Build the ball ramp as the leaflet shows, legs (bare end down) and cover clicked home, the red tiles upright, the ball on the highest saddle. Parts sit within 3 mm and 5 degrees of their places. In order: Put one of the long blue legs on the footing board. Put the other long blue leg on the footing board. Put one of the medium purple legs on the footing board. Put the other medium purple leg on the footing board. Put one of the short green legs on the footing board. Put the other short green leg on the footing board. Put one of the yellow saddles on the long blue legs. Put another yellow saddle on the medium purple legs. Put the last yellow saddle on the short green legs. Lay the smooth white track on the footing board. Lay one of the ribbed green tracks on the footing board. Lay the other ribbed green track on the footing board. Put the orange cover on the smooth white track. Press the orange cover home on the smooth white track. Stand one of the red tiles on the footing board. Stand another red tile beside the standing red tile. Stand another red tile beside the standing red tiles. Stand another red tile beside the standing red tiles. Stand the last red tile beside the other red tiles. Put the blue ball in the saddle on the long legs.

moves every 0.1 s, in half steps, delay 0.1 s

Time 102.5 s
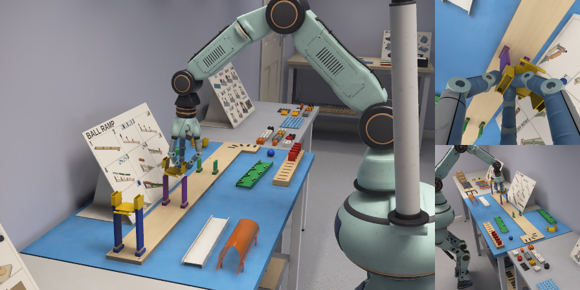C517 R475630623494600500406495533009t500483647i509507644m494507646e545518598

R499504502501502496500
R499506504502502494500
R499510502
R500510500
R500508500
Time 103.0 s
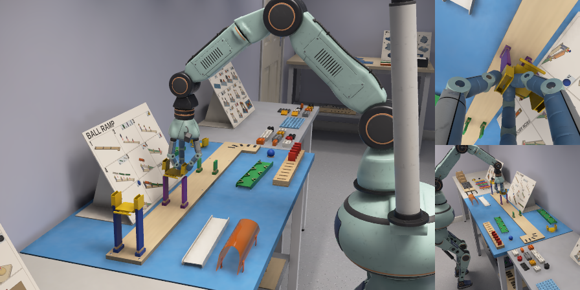C517 R475631624497600501406497534009t500483647i509507644m494506646e544519598

R500506500
R502504501
R504504500499500497500
R503504499498500495500
R497504501497500492500
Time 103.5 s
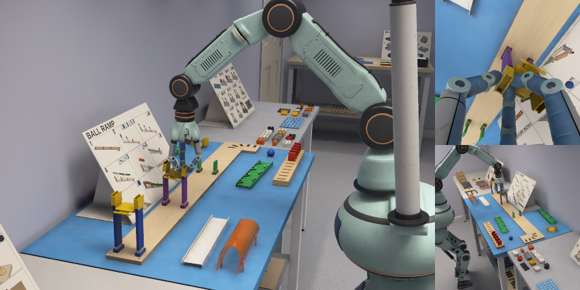C517 R475633624498600500406498534009t500483647i509507644m494506646e543520598

R495506502495500490500t500508496i499497499
R493506502496500488500
R495510502498500489500
R496512500498500493500
R498516499
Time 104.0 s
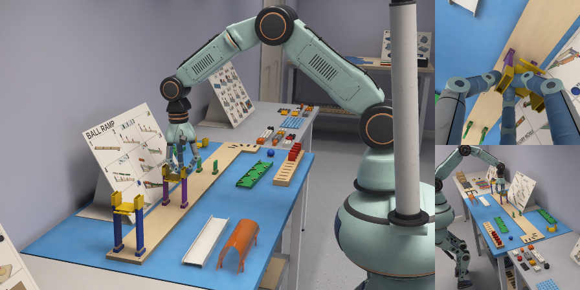C517 R474635624507600497406508534009t500482647i509506644m494506646e539525600

R500516500
R503514499501500503500
R503510499502500505500
R503506499
Ri499497500m503491497
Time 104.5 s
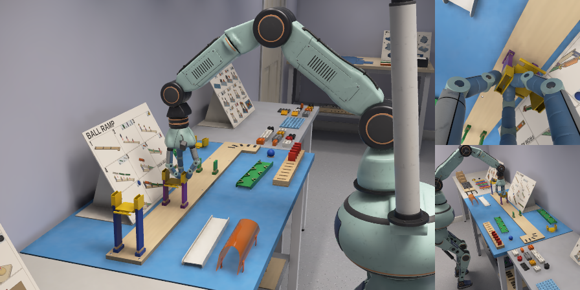C517 R474638624506600498406506534009t500482647i509506644m494506646e537527600

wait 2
Rt500504498i500499499m502495498
Rt500501500i500500499m500500499
Rt500498500i502501500m498501500
Rt500496500i504502500m496502500
Rt500491499i510504501m486506500
Rt500493500i513506502m484506500
Rt500497500i510504502m485505500
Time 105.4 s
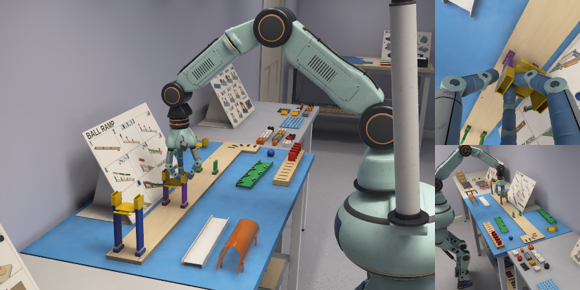C517 R474638624506600498406506534023t500476646i515509644m487510646e538527600

Ri504502502m494501501
Rm499500501
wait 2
Rm501499500
hold
R499488502
R499468502
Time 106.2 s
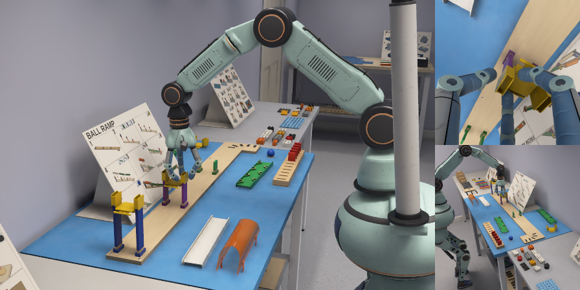C517 R474638624506600498406506534034t500475647i521512647m478512646e538527600

R500456500
R501454498
R498466499
R500486500
hold
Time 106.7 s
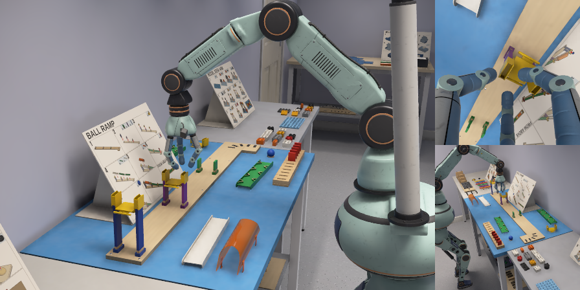C517 R474628624505600498406506534034t500475647i521512647m479512646e541522599

hold
hold
B501499500
B502495500
B503491500
B504487500
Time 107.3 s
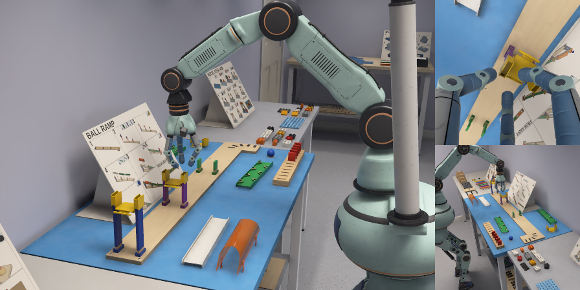C517 R474628625506600498406506534034t500475647i521512647m479512646e541522600

B505483500
B506480500
R499500502 B508477500
B509474500
B509471501
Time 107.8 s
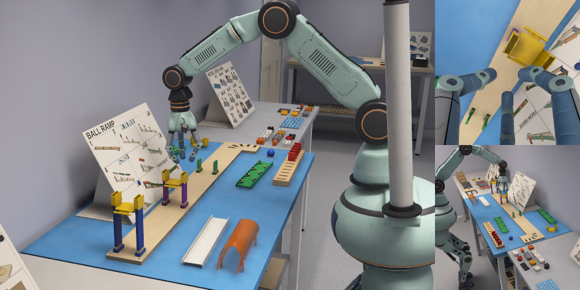C517 R474628636506600498406506534034t500475647i521512647m479512646e541522610

B510468501
B510467500
B511465500
B512463500
B512462500
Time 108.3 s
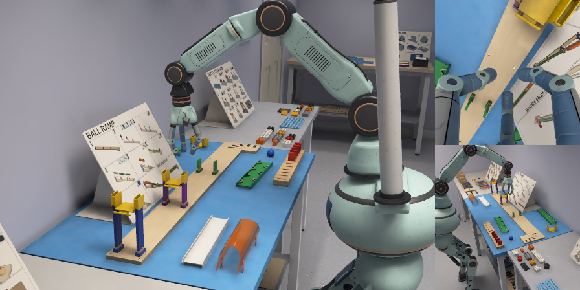C517 R474628654506600498406506534034t500475647i521512647m479512646e541522628

B512461500
B512462500
B512462500
B512462500
B512463500
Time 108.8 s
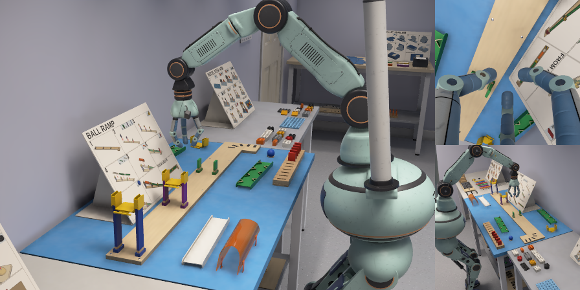C517 R475628676506600498406506534034t500475647i521512647m479512646e541522650

B511464500
B511466501
B510468501
B509470500
B509473500
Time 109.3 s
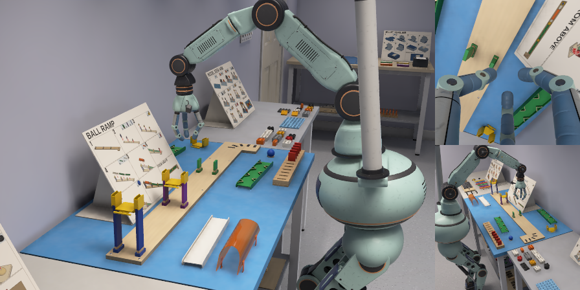C517 R475628696506600498406506534034t500475647i521512647m479512646e542522670

B508475500
B507478500
B506481500
B505485500
B503489500
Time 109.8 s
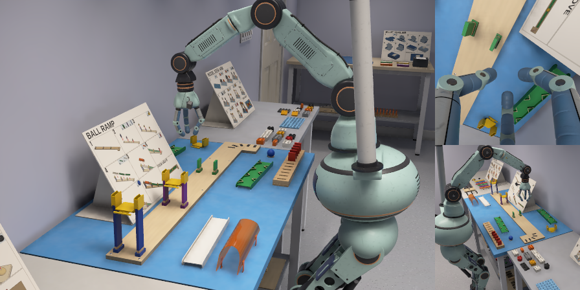C517 R475628709506600498406506534034t500475647i521512647m479512646e542522684

B502493500
B501496500
hold
hold
R501500503t500499500i501501500m499501500
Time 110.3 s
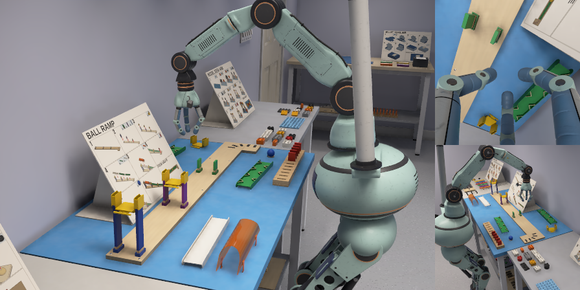C517 R475628712506600498406506534034t500475647i521512647m479512646e542522687

R504504519500502500500t500497500i503502500m497502500
R508510540500504500500
R514516563501508503500
R518520582501510503500
R520522593501510503500
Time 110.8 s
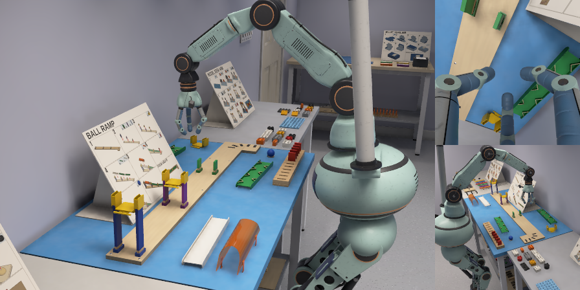C517 R477631722505600498408505538040t500472647i524514647m476514646e542524691

R521524596502510501500
R520524598504510501500
R520524598503512503500
R520524598501512503500
R520524598501510503500
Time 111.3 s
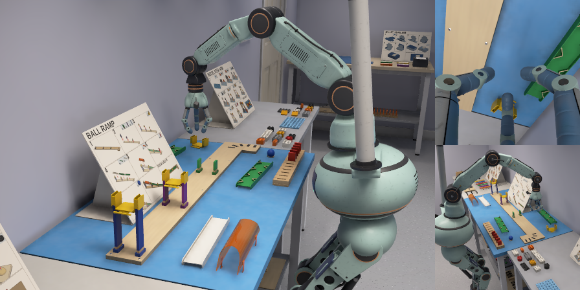C517 R482637749503600499412503547040t500472647i524514647m476514646e542531704

R520524598503510503500
R521524596503510503500
R519522591501510503500
R517520584502510501500
R513516565504508501500
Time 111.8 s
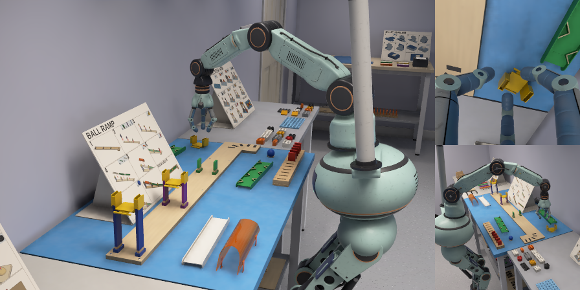C517 R488643775501600499417501555040t500472647i524514647m476514646e544544719

R509512542
R505506521502502501500
hold
hold
hold
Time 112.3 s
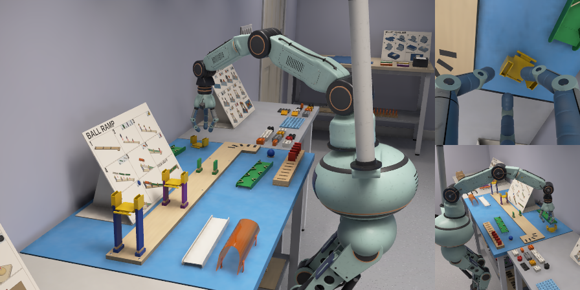C517 R489645783500600500419500558040t500472647i524514647m476514646e545551724

R499520502
R500540504499498502500
R500546504
R501540503
R501536498
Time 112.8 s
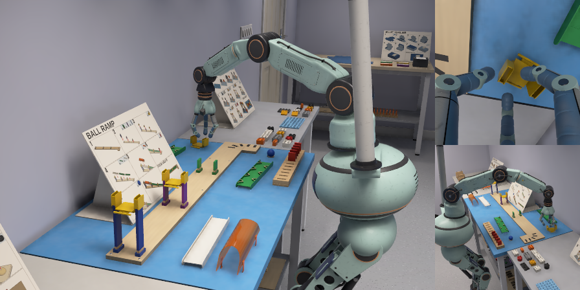C517 R489653784500600500418500557040t500472647i524514647m476514646e544555726

R501530498
R500518500
hold
R500500500
Rt500505500i496497500m504498500
hold
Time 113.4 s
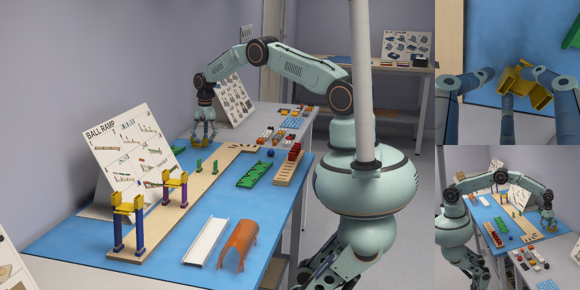C517 R489658783500600500418500557040t500472647i524514647m476514646e543558726

Rt500505500i496497500m504498500
Rt500505500i495497500m504497500
Rt500505500i495498500m504497500
Rt500505500i495498500m504497500
Rt500505500i495497500m504498500
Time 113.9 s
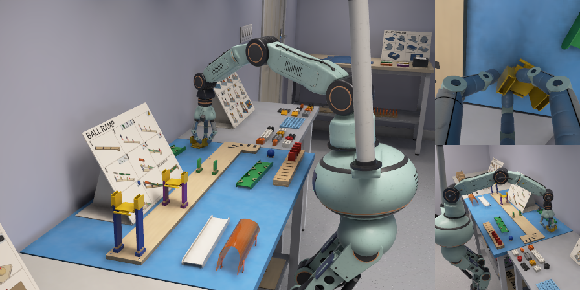C517 R489658783500600500418500557026t500480647i518510647m481511647e543558726

Rt500505500i495497500m504498500
Rt500501500i495497500m505498500
Ri494496500m501500500
Ri494496499
Rt500503499i497498498m502498499
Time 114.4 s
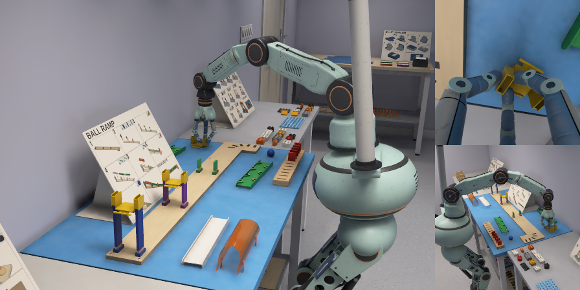C517 R489658783500600500418500557017t500482647i513508648m486509647e543558726

Rt500508497i495496496m507495497
Rt500510496i493494495m510494495
Rm508495496
Rm505495497
Rt500508497i494493496m503495498
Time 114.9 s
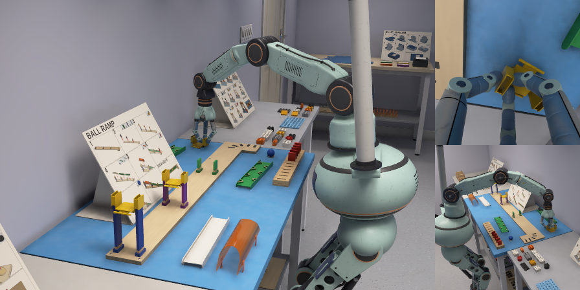C517 R490658783500600500418500557012t500484647i510508647m490508645e543558726

hold
hold
hold
Ri495492496m502494498
R502500501
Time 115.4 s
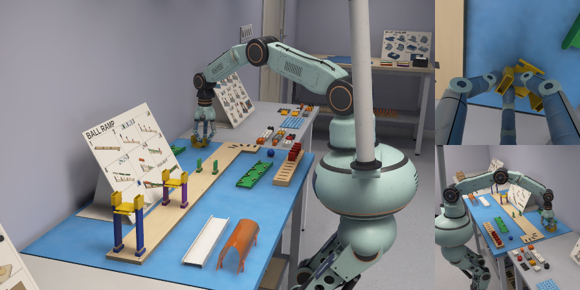C517 R489658783500600500418500557011t500484647i510507646m490508645e543558726

hold
Ri493495496m506496497
hold
hold
R500482494
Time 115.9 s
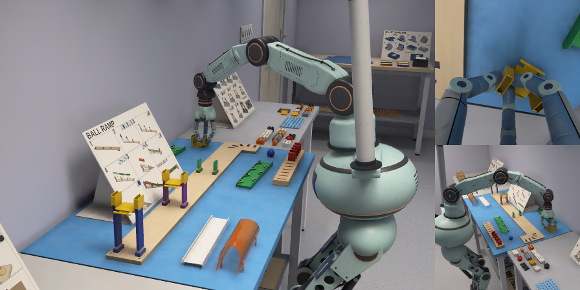C517 R490658784500600500418500557010t500484647i508508646m491508645e543558726

R503464480500498500500
R505460448500494500500
R508468417500492500500
R511472399500490500500
R513478394500490500500
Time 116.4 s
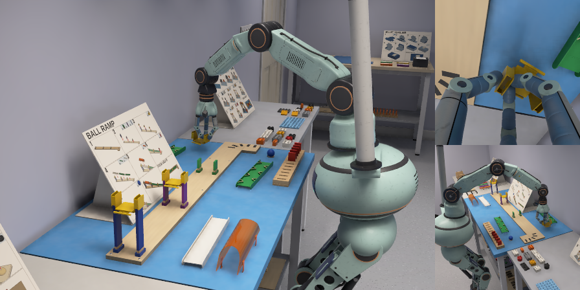C517 R491650770499600500415499553010t500484647i508508646m491508645e544545720

R511480393500490500500
R511480393500490500500i496493496m503495497
R511480393500490500500
R511480393498490499500
R511480393498488499500i495494497
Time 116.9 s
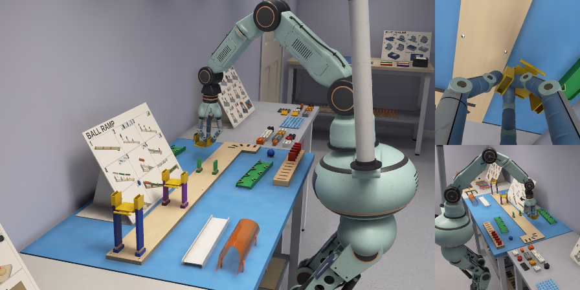C517 R495645741498600502411498545009t500484647i508507645m492508645e547526704

R511480395500490500500
R511480395500490500500
R511482395498490499500
R511490399498490499500
R509500409500490500500
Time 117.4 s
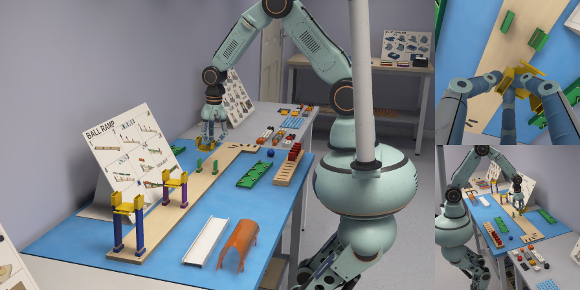C517 R498640712498600502407497536010t500484647i508507646m491508645e551514688

R508504430499492502500
R505506455
R501504475498498499500
R501504487
R502502494
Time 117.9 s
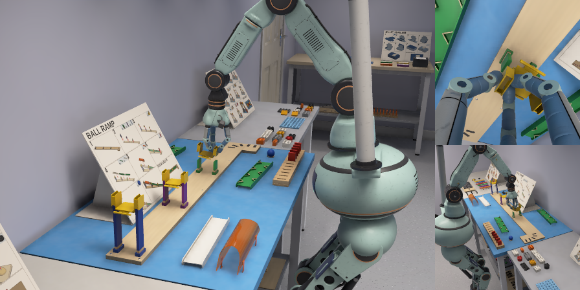C517 R499641698497600502405497531009t500484647i508507646m491507645e553511681

R501500498
hold
hold
R500504500496500499500
R498508499495500496500
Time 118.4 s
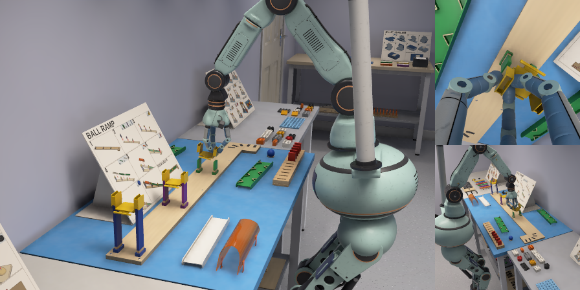C517 R499641697497600501405497531009t500484647i508507646m491507645e552511681

R497510501495500496500
R497510501
R500508500500500500500
R501508498
R503506499
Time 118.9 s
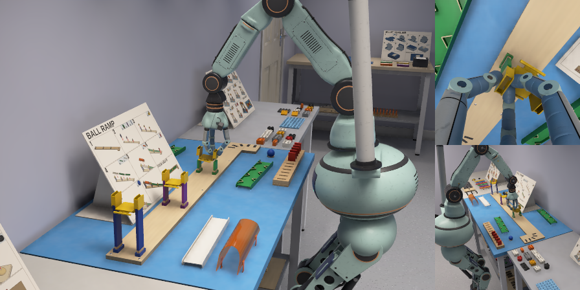C517 R499644697500600498405500531009t500484647i508507646m491507645e550513682

hold
R500502500499500497500
R497504501498500493500
R495506502496500488500
R495506502494500487500
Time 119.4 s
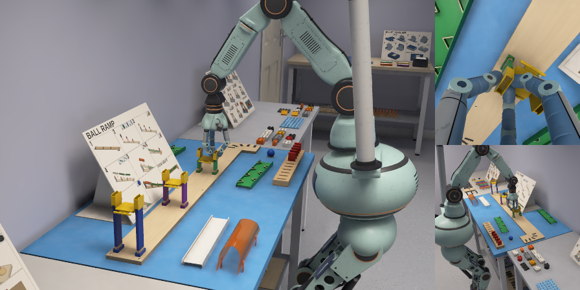C517 R499645697503600498405504531009t500484647i508507646m491507645e549514682

R495508502495500490500
R497512501498500493500
R498514499
R500516500
R502516501500500504500
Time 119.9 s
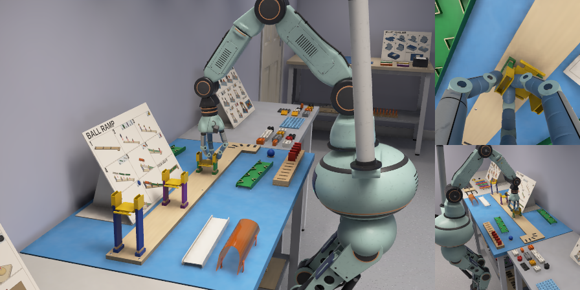C517 R498648697510599495405511531009t500484647i508507646m491507645e544519684

R503512499502500505500
hold
hold
R500500500499500502500
hold
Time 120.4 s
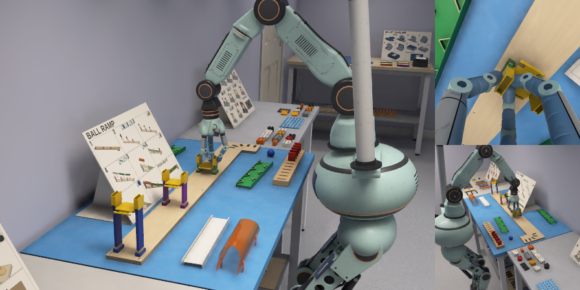C517 R498650697508600496405509531009t500484647i508507646m491507645e544519684

hold
Rt500506497i497495497m503497498
Rt500502499i499498499m501499499
Rt500499500i501501500m499501500
Rt500497500i503502500m497502500
Rt500495500i505502500m495502500
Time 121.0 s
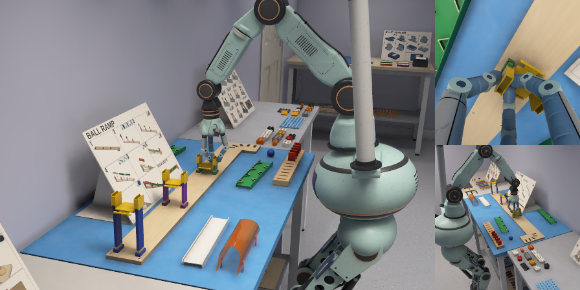C517 R498650697507600496405508531011t500483647i508508646m491508645e544519684

Rt500491499i513505500m488504501
Rt500494500i511504501m490503502
Ri508502501
Rt500501500
hold
